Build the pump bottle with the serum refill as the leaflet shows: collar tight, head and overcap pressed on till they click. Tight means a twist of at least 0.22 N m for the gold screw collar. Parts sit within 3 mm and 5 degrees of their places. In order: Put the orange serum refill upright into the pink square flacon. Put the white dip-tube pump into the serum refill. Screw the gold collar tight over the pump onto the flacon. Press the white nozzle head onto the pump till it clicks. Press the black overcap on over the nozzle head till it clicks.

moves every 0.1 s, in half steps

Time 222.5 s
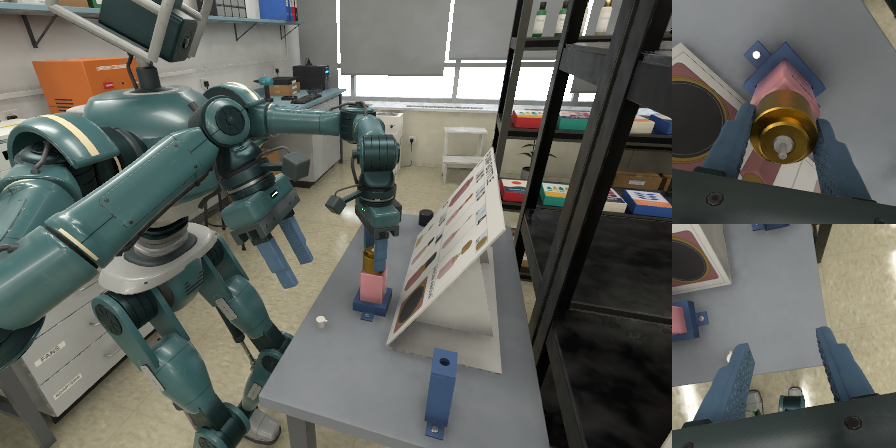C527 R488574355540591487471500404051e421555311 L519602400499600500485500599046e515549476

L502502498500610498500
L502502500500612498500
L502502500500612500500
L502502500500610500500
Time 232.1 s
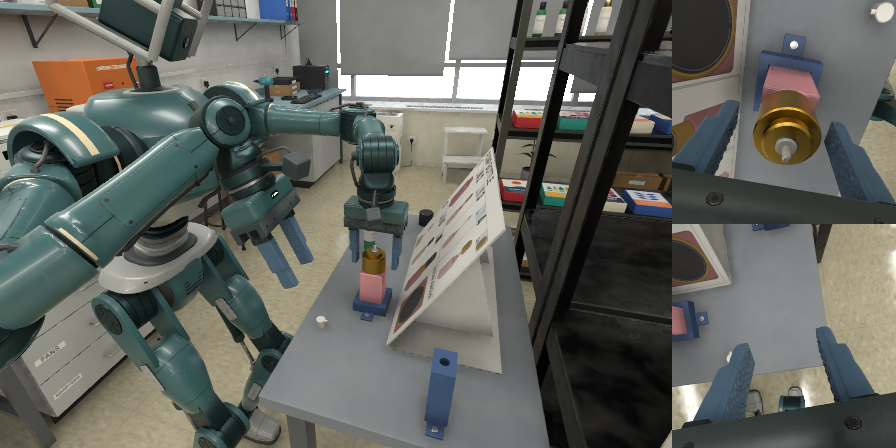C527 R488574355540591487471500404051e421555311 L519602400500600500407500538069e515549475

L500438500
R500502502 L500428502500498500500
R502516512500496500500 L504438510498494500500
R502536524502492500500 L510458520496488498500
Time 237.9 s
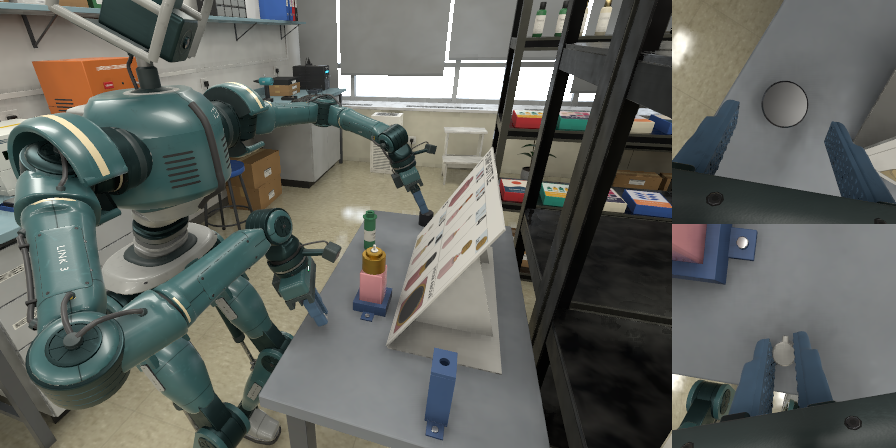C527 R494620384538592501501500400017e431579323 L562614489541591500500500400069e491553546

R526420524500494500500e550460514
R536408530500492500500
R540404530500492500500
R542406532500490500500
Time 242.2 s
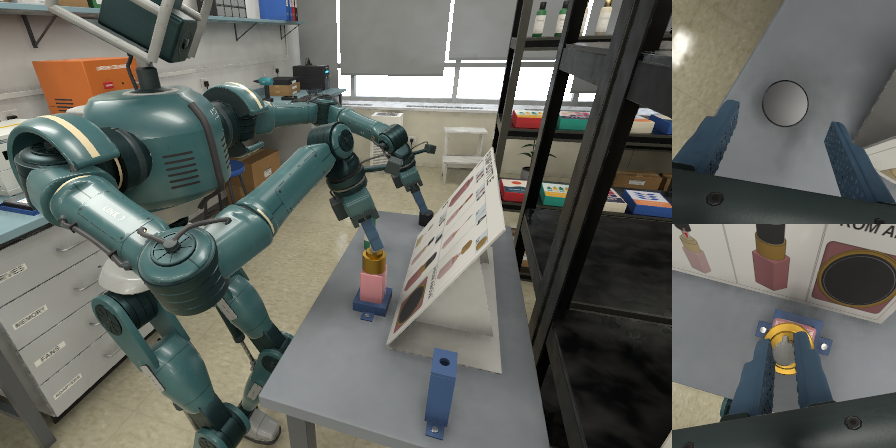C527 R521590399538592505513500401017e457562340 L562614489541591500500500400069e491554546

R500494502
hold
R500494500
hold
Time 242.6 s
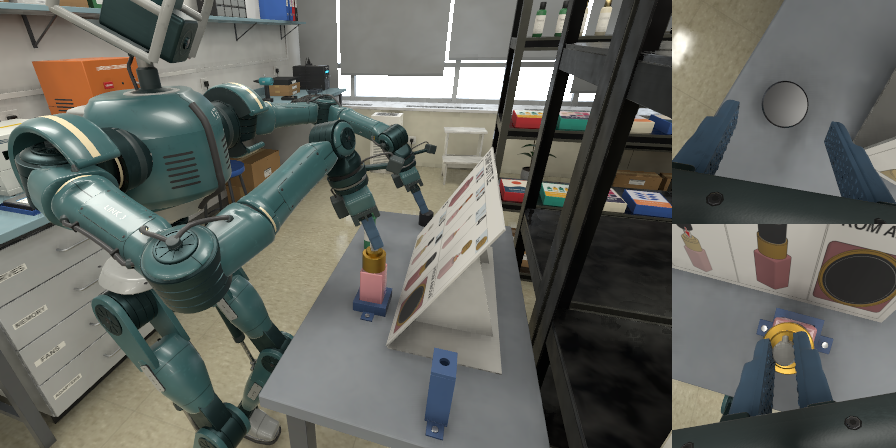C527 R521589400537593505513500401017e458562340 L562614489541591500500500400069e491554546

hold
hold
R500502500
R500504500
hold
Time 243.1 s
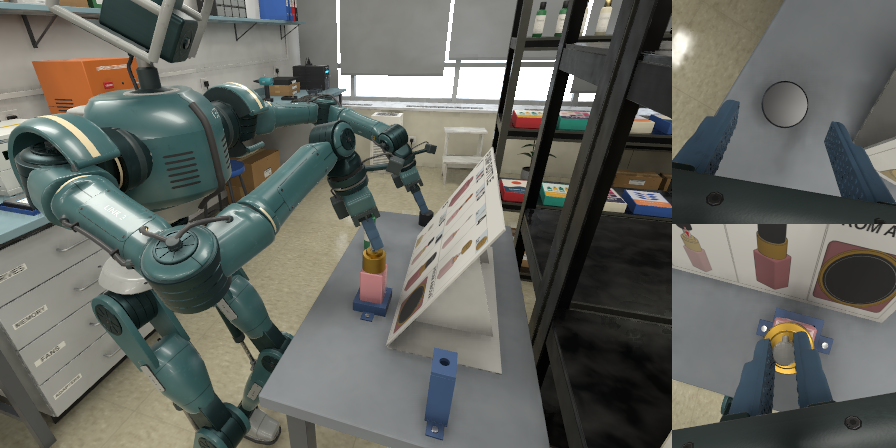C527 R521589400538593505513500401017e457562340 L562614489541591500500500400069e491554546

R498500500500500500524
hold
R500500500
hold
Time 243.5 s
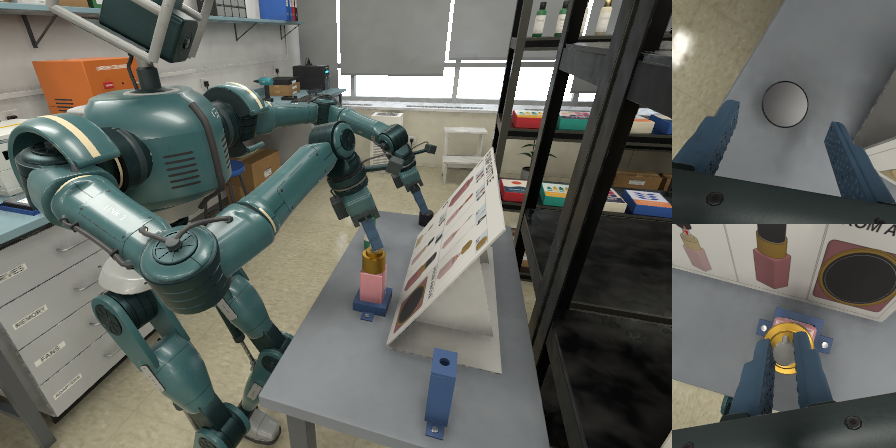C527 R521590400538593505513500401017e457562340 L562614489541591500500500400069e491554546

hold
hold
hold
hold
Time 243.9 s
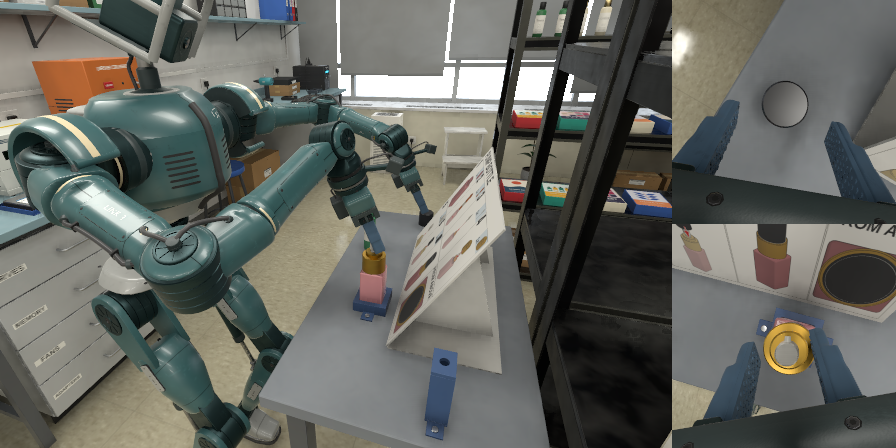C527 R521589400538593505513500401041e457562340 L562614489541591500500500400069e491554546

hold
hold
R500484498 L508514500500500500491
R500468492500502500510 L514528500
R500458468500508498500 L518536500
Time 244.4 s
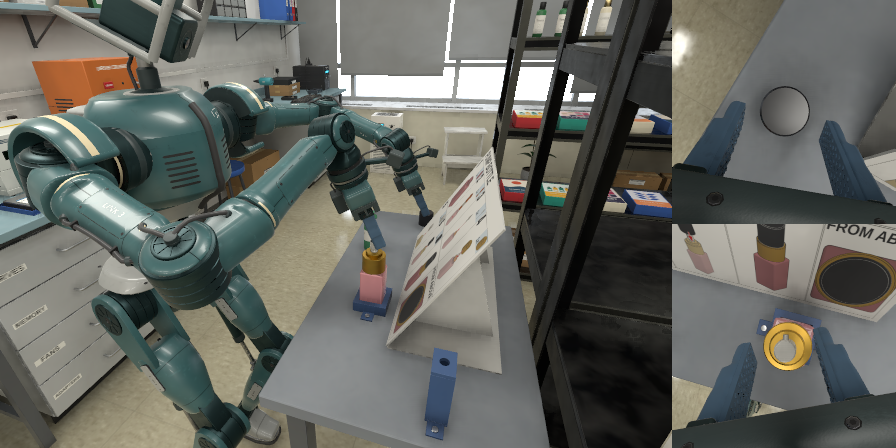C527 R521585399538592505512500401050e458560340 L564618489541591500500500400060e492554545

R500458442500514498500 L518536500
R497468418500518498500 L516528498
R497476406498522498500 L510520500500500500460
R495482400498524498500 L506510500500500500460
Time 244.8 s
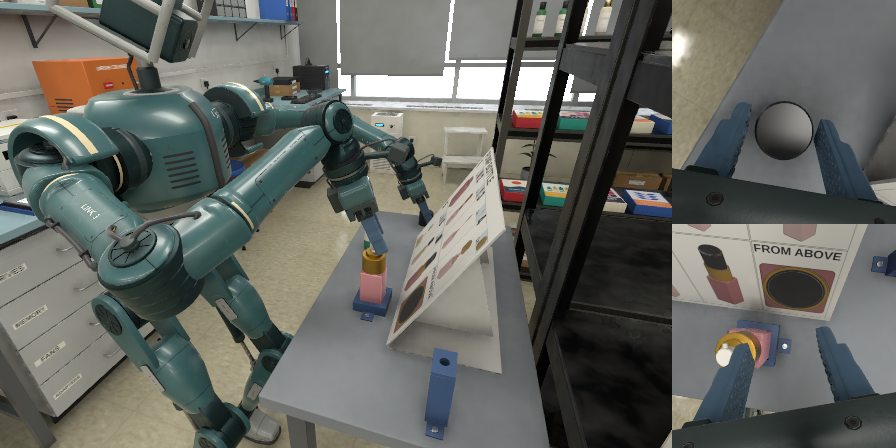C527 R520579381540592499498500400051e452557332 L567623489541591500499500400047e494557543

R495484396500524498500 L502504500500500498460
R495486396500522498500 L500500500500500498460
R497488402498522498500 L500500500500500500490
R497488416498520498500 L500500500500500500490
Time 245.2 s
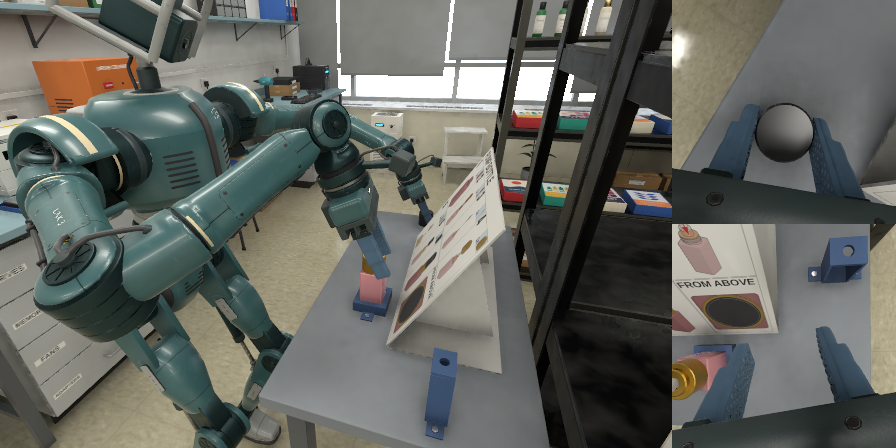C527 R519575360541591492481500402051e443556324 L567623489542591500499500400040e494557543

R498490430500516498500 L500500500500500500490
R500494450500510498500
R500496466500508500500
R500498484
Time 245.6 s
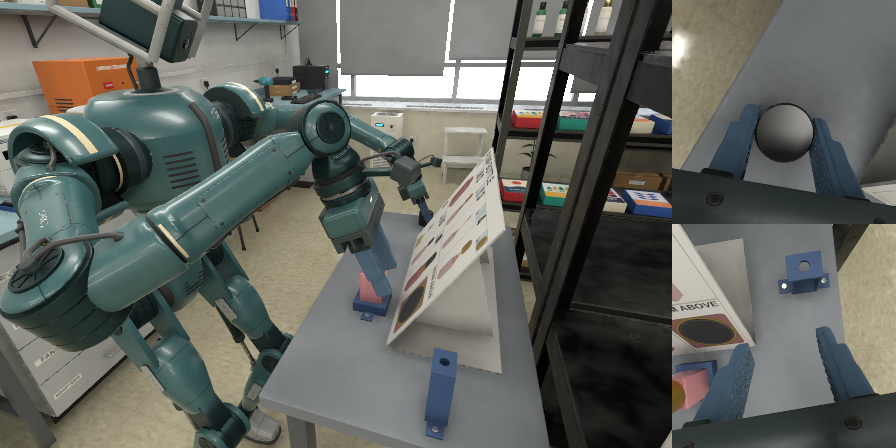C527 R519574350541591490474500403051e439555320 L567623489542591500499500400040e494557543

hold
R500500500
hold
L500498500
L500484498
L496468492500502500500e500486502
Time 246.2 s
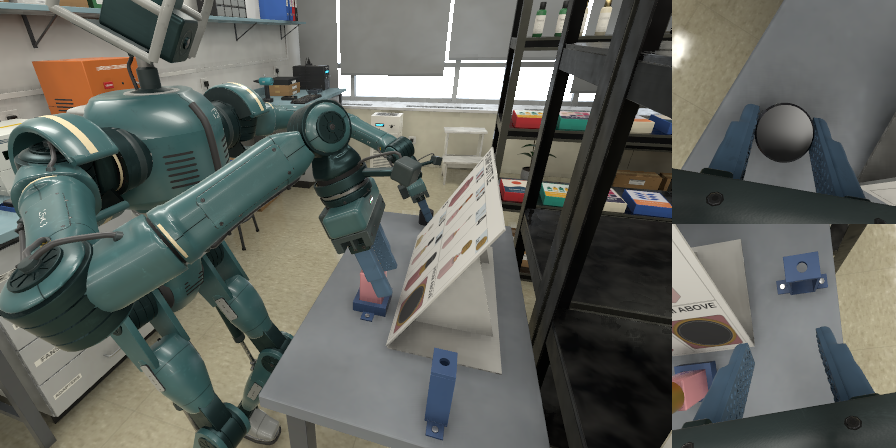C527 R519574350541591489474500403051e439555320 L567621489542591500499500400040e494557543

L482456472500508500500e500484502
L468452450500516500500e504486498
L458454432500522500500e508490494
L454458422500524500500
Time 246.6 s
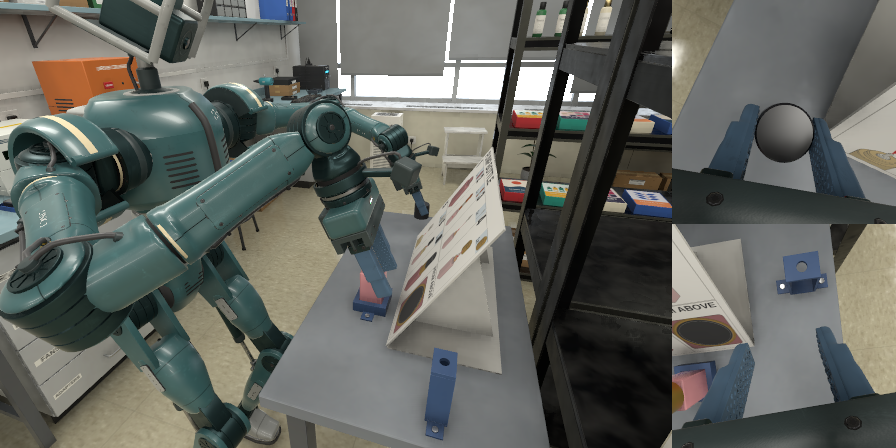C527 R519574350541591489474500403051e439555320 L560611478542591495487500401040e494554543

L451460416500526502500
L449460414500528502500
L449460414500528500500
L447460416500526500500
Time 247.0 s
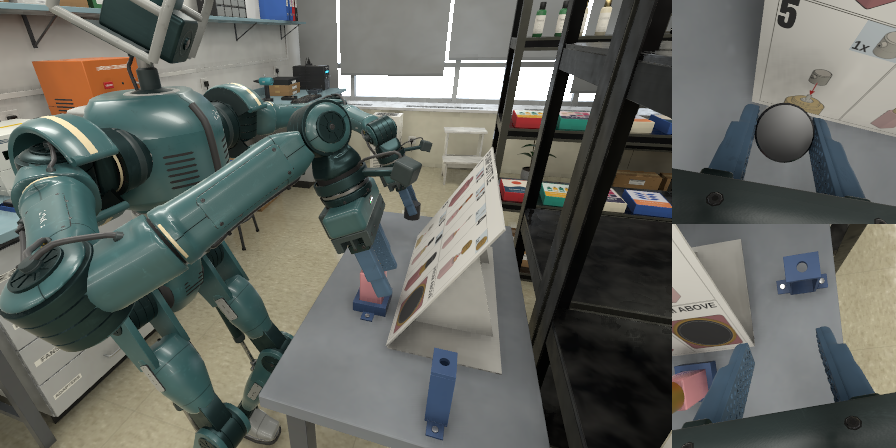C527 R519574350541591489474500403051e439555320 L550603460540591487468500405040e499553538

L450460418500526500500
L449458416500528500500e532484454
L450460418500526500500
L450460418500526500500
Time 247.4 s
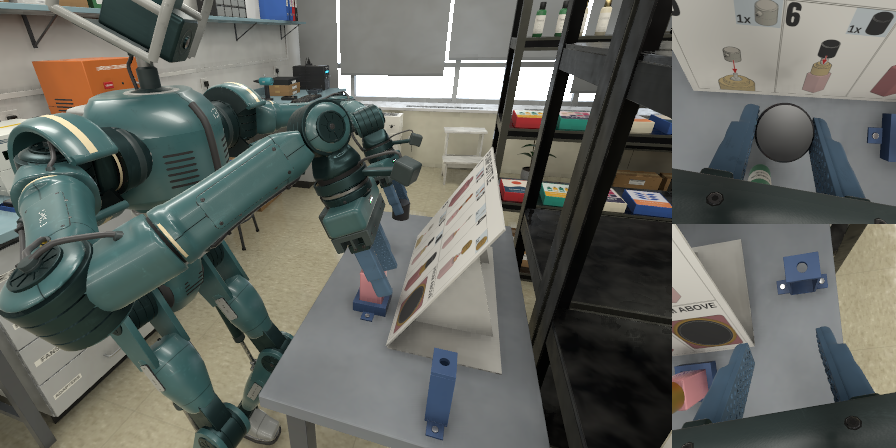C527 R519574350541591489474500403051e439555320 L539594442537591479451500413040e505550529

L447460416500526500500
L449460416500526500500
L450460418500526500500
L452462420500526500500
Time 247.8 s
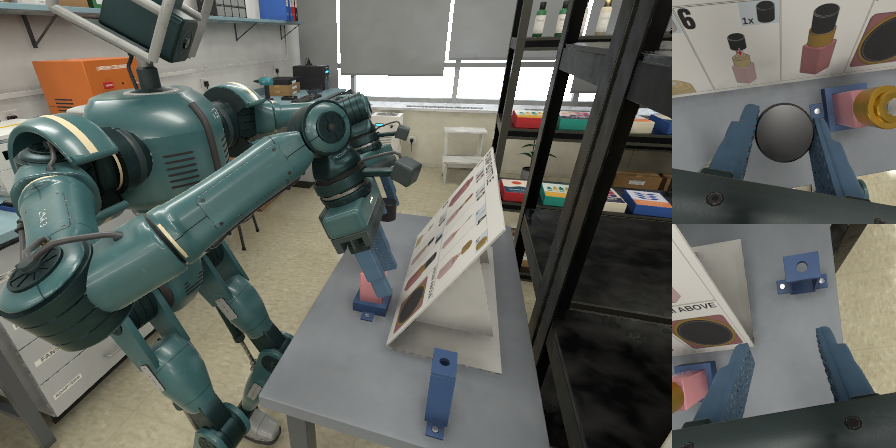C527 R519574350541591489474500403051e439555320 L528585425532591473435500424040e512548516

L458468432500522500500
L464472442500518500500e514480448
Re500504500 L474478458500514500500e510484462
L484488474500510500500e504488476
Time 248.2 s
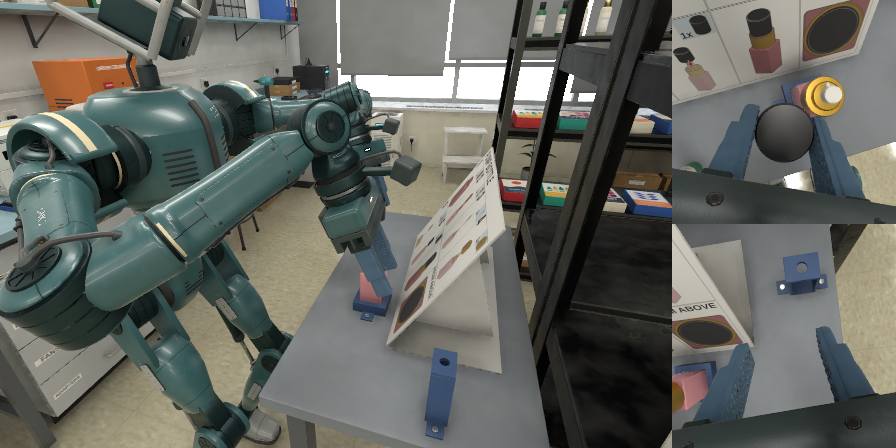C527 R519574350541591489474500403051e438554320 L521580414528591470426501433040e515544505

L492496488
L498496496
hold
hold
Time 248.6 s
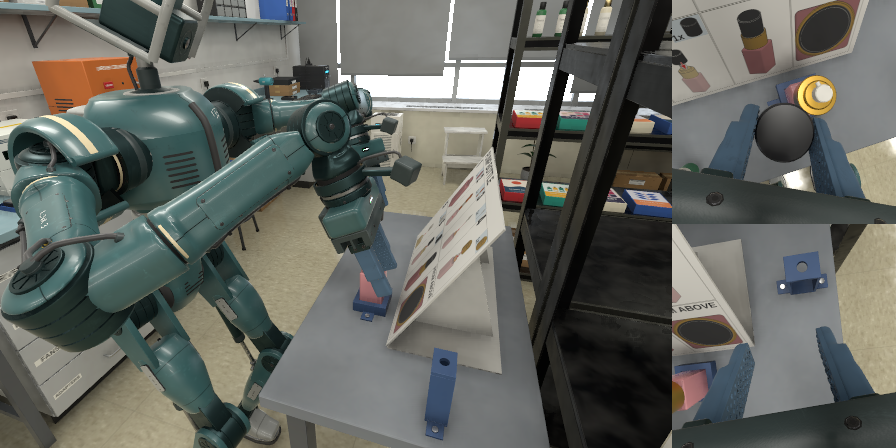C527 R519574350541591489474500403051e439555320 L520580413528591469425500434040e515543503

L500502484
L500506470
L498508456
L498510450
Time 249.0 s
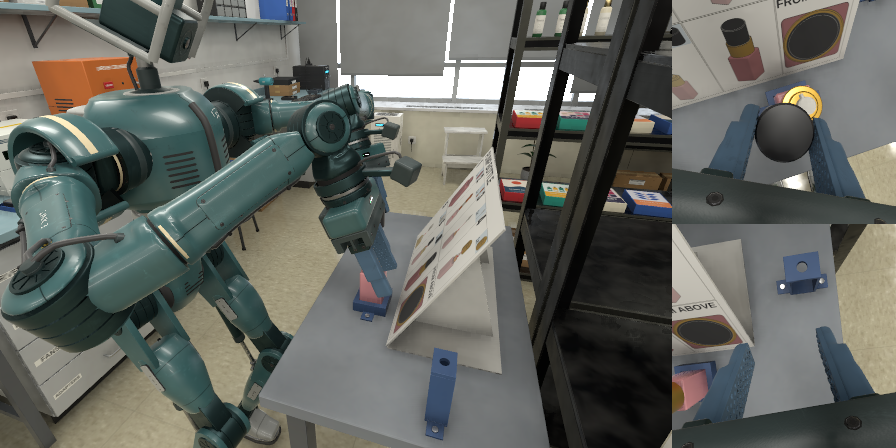C527 R519574350541591489474500403051e439555320 L520581406528591469425501434040e516543498

L498514452
L498520460
L498528476
L500532490
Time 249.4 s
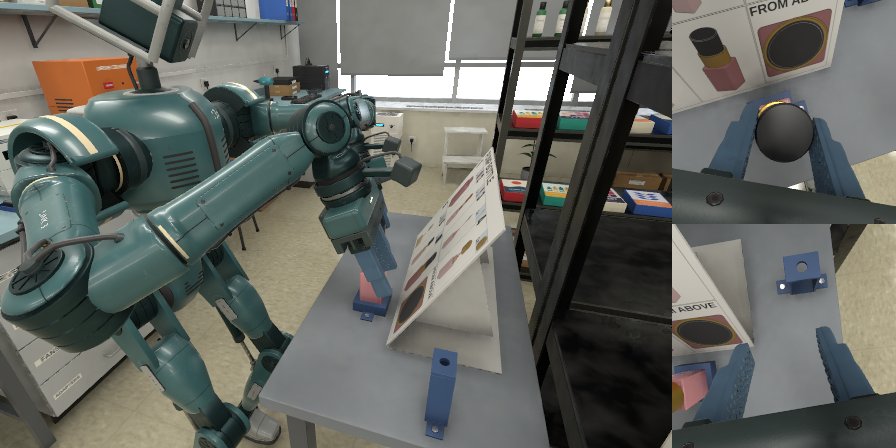C527 R519574350541591489474500403051e439555320 L520586399528591469425501433040e516545490

L500528498
L500520500
L500510500
hold
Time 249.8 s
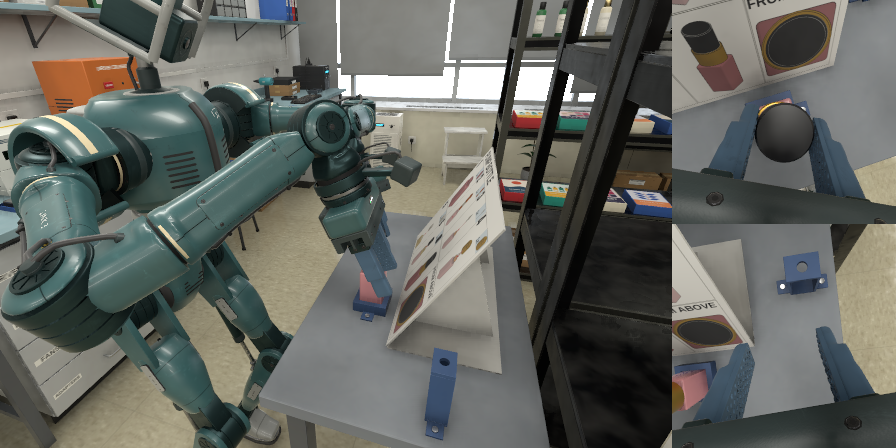C527 R519574350541591489474500403051e439555320 L520589399528591469425501434040e516548490

hold
L500502502
L500506502
L500508502
L498510500
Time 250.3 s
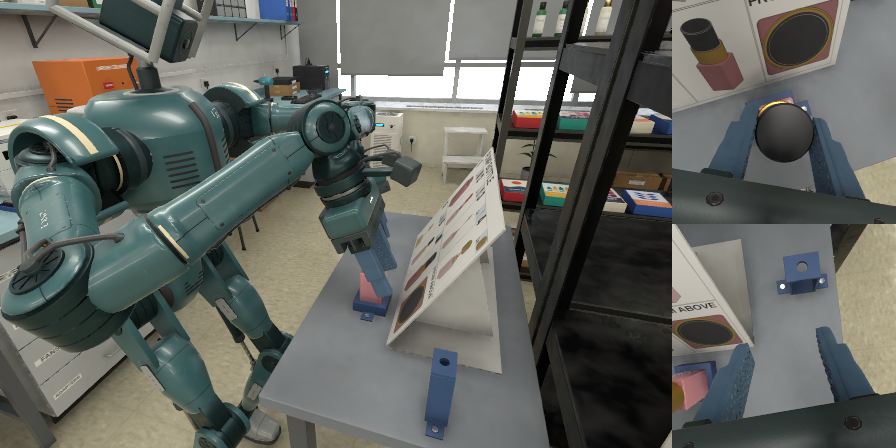C527 R519574350541591489474500403051e439555320 L520591399528591469425501434040e516548490

L500510500
L500512500
L500512500
L500512500
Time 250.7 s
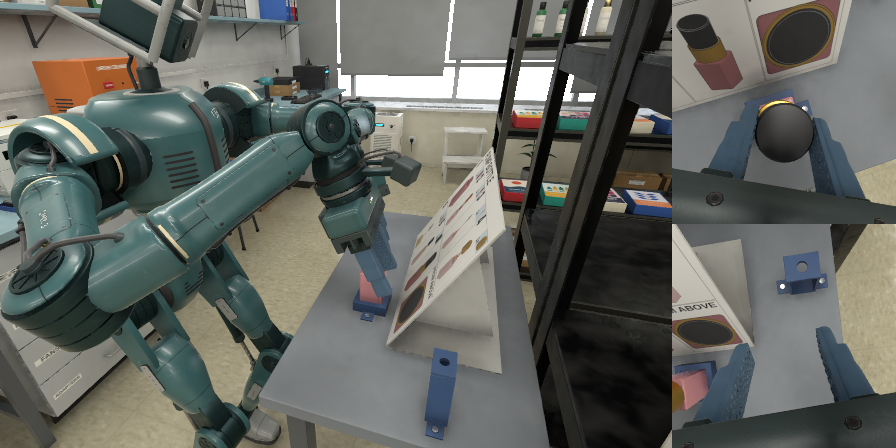C527 R519574350541591489474500403051e439555320 L520592399528591469425500434040e516549490

L500516500
L500518500
L500520500
L500524500
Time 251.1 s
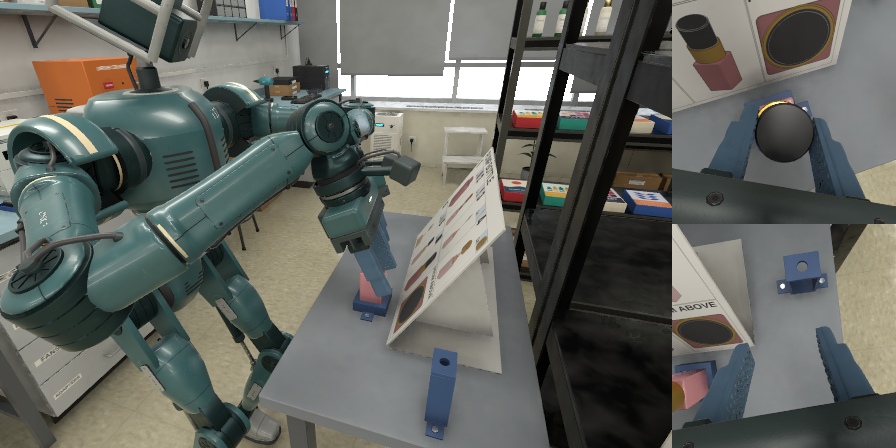C527 R519574350541591489474500403051e439555320 L520592399529590468425500433040e516550491

L500524500502500502500
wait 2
L500516500
L500508500
L498500500
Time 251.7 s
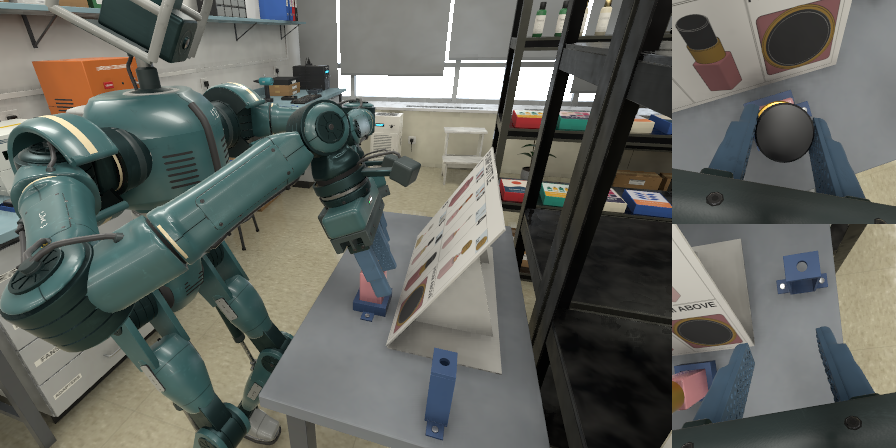C527 R519574350541591489474500403051e439555320 L520593399528590468425500433040e516550491

L498496500
L498494500
hold
hold
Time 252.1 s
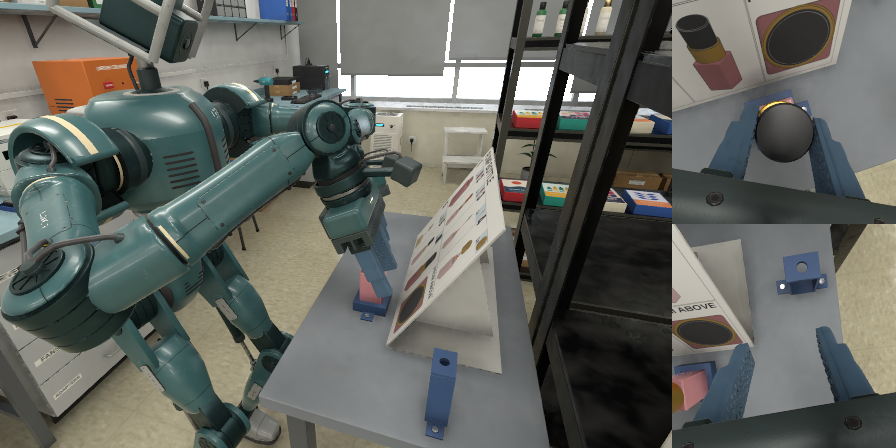C527 R519574350541591489474500403051e439555320 L520592399528591469425500433040e516549490

hold
L500500502
L500502502
hold
L498502500502500500524
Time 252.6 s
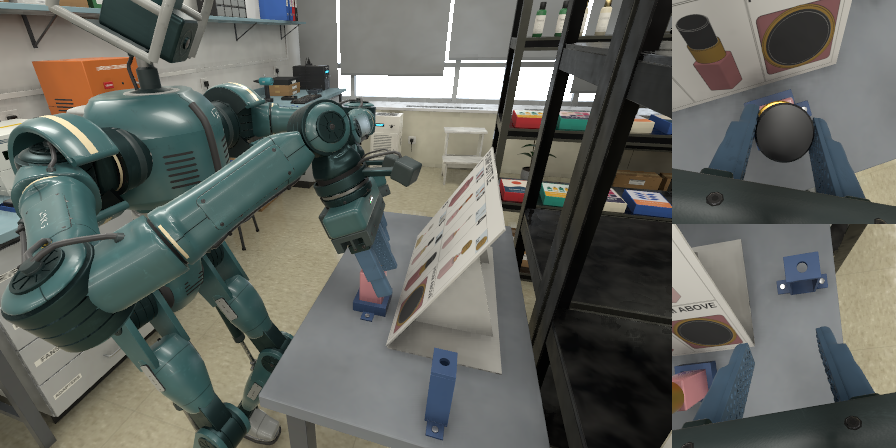C527 R519574350541591489474500403051e439555320 L520592399528591469425500433040e516549491

hold
hold
hold
hold
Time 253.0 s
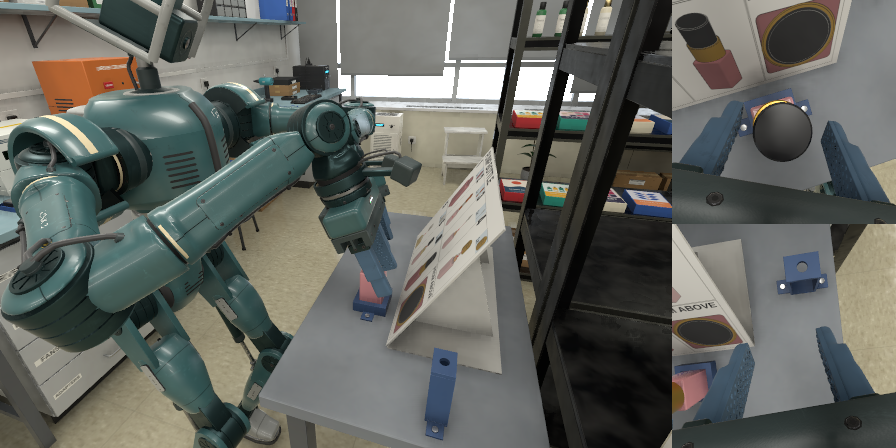C527 R519574350541591489474500403051e439555320 L519592399528591469425500433064e516549490

hold
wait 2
L500482502
L498462504
L488438514
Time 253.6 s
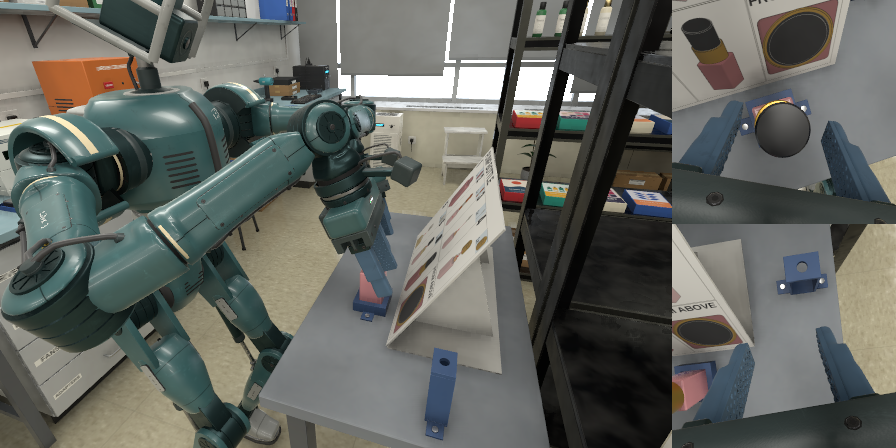C527 R519574350541591489474500403051e439555320 L519589399528591469425501433064e516547490

L472426528
L458424546
L450432556
L450444556e492462536
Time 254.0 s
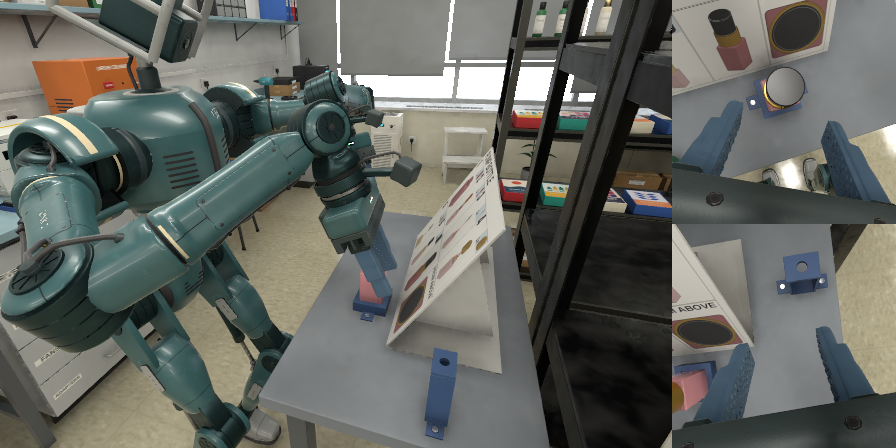C527 R519574350541591489474500403051e439555320 L512573408528591469425500433064e516540496

L458454548
L470466534
L480478522
L490490512
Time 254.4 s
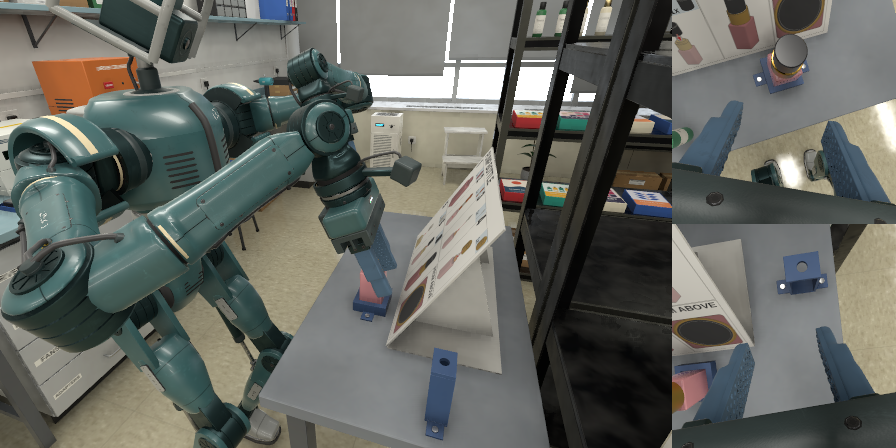C527 R519574350541591489474500403051e439555320 L505565415528591469425500433064e514535501

hold
hold
hold
hold
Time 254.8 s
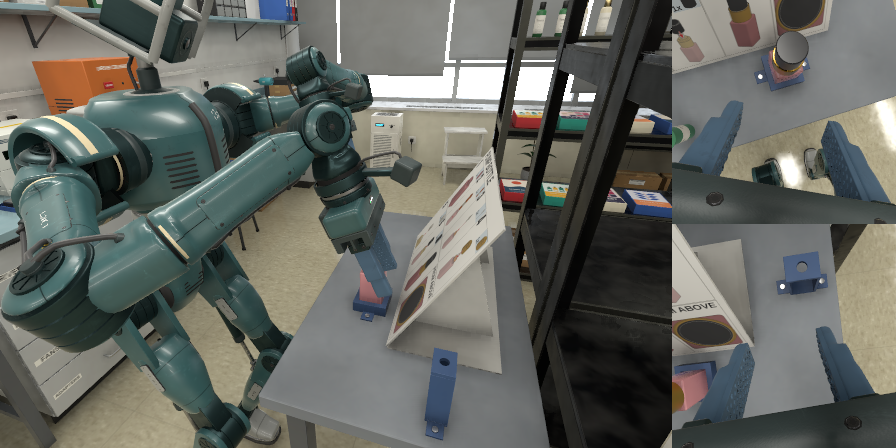C527 R519574350541591489474500403051e439555320 L505565416528591469425500433064e514535501

hold
hold
hold
hold
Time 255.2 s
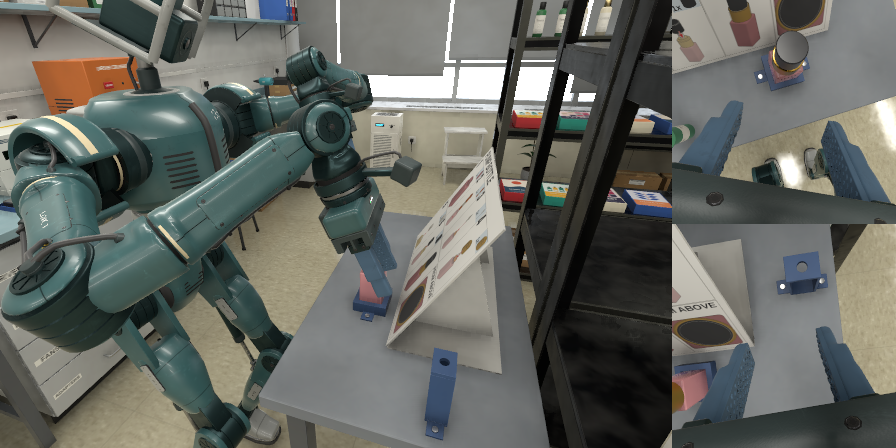C527 R519574350541591489474500403051e439555320 L505565416528591469425500433064e514535501

done
